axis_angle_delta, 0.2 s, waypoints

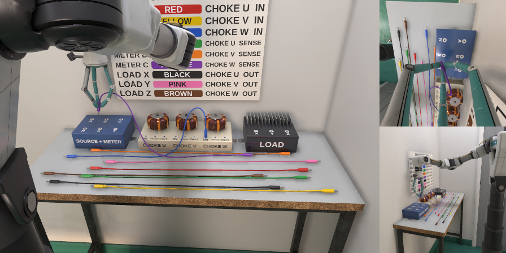R 613 -83 172, -6 9 -99, 77 -63 -10, 6, tips 0 -11 199, 8 5 199, -6 5 199. Base. Camera -383 -293 616, 86 -10 -50, -14 -99 -3

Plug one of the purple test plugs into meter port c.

position: 1.9 -3.1 1.2; rotation: -0.38 -0.51 0.77 11.3; gripper: 0.0; thumb: 0.0 1.1 -0.4; index: -1.4 -1.0 -0.6; middle: 1.5 -1.0 -0.7
base: 0.0 0.0 0.0
